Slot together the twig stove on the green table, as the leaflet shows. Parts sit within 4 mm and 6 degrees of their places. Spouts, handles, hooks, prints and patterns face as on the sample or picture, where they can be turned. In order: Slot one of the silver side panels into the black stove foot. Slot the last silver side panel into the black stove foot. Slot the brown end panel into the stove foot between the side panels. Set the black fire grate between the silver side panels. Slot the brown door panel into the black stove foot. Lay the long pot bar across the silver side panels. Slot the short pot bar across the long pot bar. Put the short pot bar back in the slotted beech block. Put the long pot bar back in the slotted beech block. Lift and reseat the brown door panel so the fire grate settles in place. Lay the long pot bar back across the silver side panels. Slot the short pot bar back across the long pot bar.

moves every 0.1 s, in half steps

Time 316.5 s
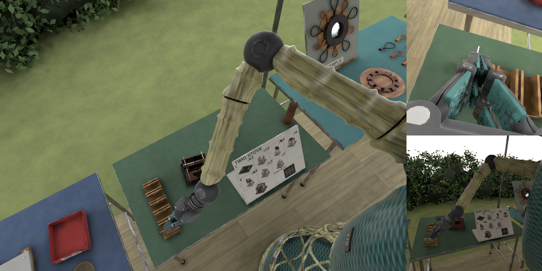C558 R444741296436568465453501588000e527621392

R500510500
R500510500
R502512500
R502512500
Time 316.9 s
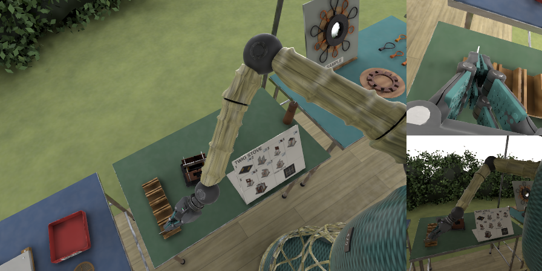C558 R444743297436568465453501588000e527623392

R500512498
R500508498
R500504500
hold
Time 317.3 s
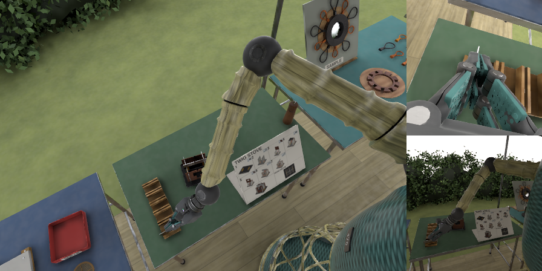C558 R444745296436568465453501588000e527625393

hold
R500500500
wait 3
R500500500500500500514
hold
